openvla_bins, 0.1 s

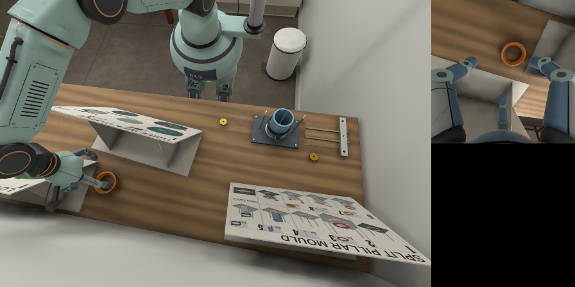R -383 101 600, 6 33 94, -89 -40 20, 100, tips 0 -58 147, 50 29 147, -50 29 147. Base. Camera 731, -6 -34 -94

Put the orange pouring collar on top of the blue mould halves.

121 133 142 128 128 126 180 128 128 128 128 128 128 128 128 128 128 128 128
